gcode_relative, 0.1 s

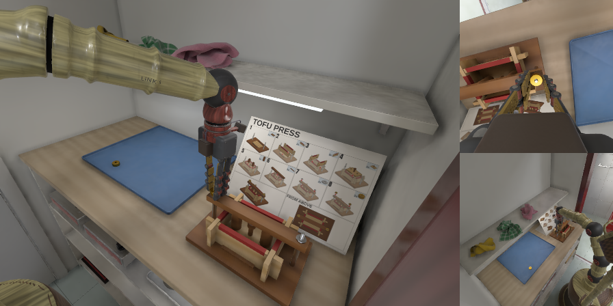R 592 -148 147, -1 0 -100, 2 100 0, 28. Base. Camera 263 -484 554, 64 56 -52, 69 -72 6

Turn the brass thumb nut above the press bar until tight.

G91 G1 X0.0 Y0.0 Z0.0 A0.0 B0.0 C0.7 S38.2
